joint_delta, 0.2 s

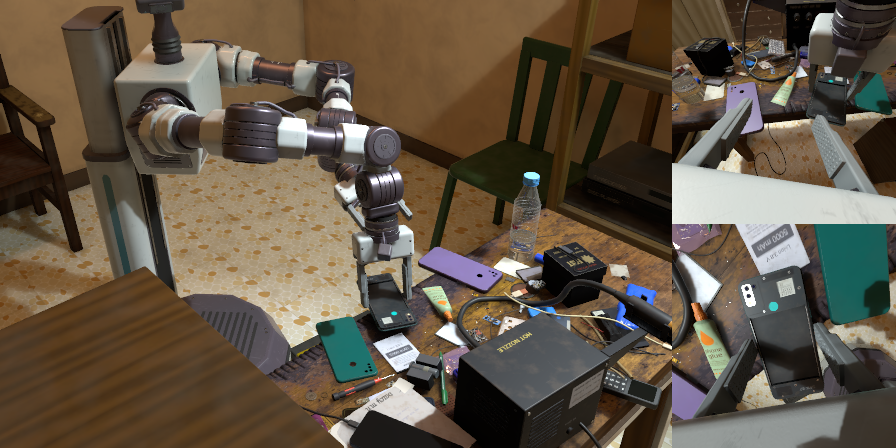R joints 116 44 -130 78 -76 8 11, 565 -458 34, 7 -23 -97, -95 -32 1, 76. L joints 85 -4 -94 89 -23 -40 -93, 572 -296 100, 58 -71 -40, -81 -52 -26, 80. Torso joints 537. Camera 564 -1512 874, -7 84 -53, 100 7 -3

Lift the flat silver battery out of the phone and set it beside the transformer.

R530549489550516481401487
